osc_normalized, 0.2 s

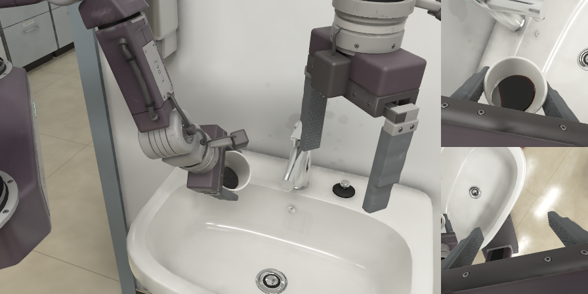R 473 -308 1139, 0 0 -100, 0 -100 0, 110. L 485 4 907, 58 39 -72, -37 -65 -66, 79. Camera 197 -613 1422, 33 77 -55, 92 -39 0

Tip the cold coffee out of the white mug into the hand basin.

[0.000, 0.000, 0.000, 0.000, 0.000, 0.000, -1.00, 0.022, -0.035, 0.005, 0.165, 0.008, -0.157, -0.25]
